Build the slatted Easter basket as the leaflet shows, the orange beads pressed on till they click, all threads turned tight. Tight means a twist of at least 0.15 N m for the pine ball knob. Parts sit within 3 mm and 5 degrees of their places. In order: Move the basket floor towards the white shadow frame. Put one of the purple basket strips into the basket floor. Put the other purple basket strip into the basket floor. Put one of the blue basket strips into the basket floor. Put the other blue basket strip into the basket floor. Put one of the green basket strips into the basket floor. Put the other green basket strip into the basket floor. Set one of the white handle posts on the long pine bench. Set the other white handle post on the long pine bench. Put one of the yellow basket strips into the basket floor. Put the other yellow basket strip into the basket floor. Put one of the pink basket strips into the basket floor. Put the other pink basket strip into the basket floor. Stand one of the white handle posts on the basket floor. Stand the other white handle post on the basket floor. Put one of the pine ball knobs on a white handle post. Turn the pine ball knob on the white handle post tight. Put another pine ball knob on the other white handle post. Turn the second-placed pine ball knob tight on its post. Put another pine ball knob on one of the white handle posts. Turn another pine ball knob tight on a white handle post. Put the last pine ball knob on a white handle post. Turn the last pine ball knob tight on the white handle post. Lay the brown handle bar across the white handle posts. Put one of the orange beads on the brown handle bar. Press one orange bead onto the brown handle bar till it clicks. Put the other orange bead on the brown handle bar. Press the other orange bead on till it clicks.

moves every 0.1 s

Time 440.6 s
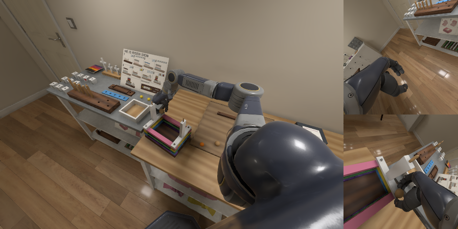C546 R485632383515599501401515506033t514523624i524571625m507571625r490541563l478540556e563572337 L365600243500600500570500428032t515477624i523430625m507430625r490460566l478461559e400605173 E466546

R499499498493480501500r500500502l500500502
R499499498497493501500r500500502
hold
R502499498500500500500r500500502l501500501
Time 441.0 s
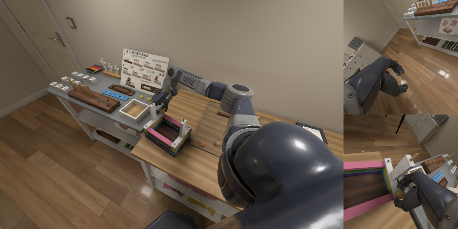C547 R485632383514599497402514487032t515523624i524570625m506570625r490541565l478540558e558574338 L365600243500600500570500428032t515477624i523430625m507430625r490460566l478461559e400605173 E466546

Rt500504500i500497500m500496500l501499501
R500500501500500499500t500505500i500496500m500495500
R500500502i500496500
R501500501499500499500t500504500i500496500m500501500
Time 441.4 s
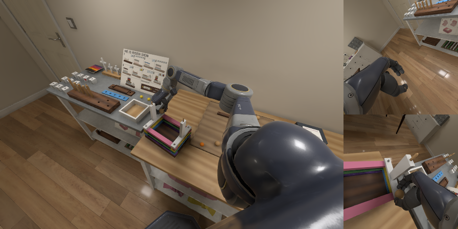C547 R485633383515599497402515487025t515526624i524566625m506567625r490541566l479539559e557573338 L365600243500600500570500428032t515477624i523430625m507430625r490460566l478461559e400605173 E466546

Rt500499500i500496500
Ri500496500
Rt500506498i499499499m500496499r500500499
R501500499501500500500t500511497i499497498m500494498r500500497l500500498
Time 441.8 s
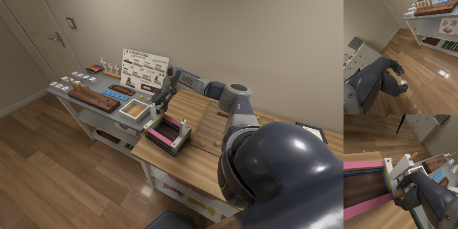C547 R485633383516599496402515487024t515527624i524565625m506567625r490541566l479539559e557573338 L365600243500600500570500428032t515477624i523430625m507430625r490460566l478461559e400605173 E466546

R501499499501501500500t500508498i499498499m500496499l501500497
R500499499501503500500t500508498i500496499m500496499r500500497
R500499499501504500500t500509498m500495499r500500497l501501497e504495499
R500499499501503501500t501510498i499495499e503496500
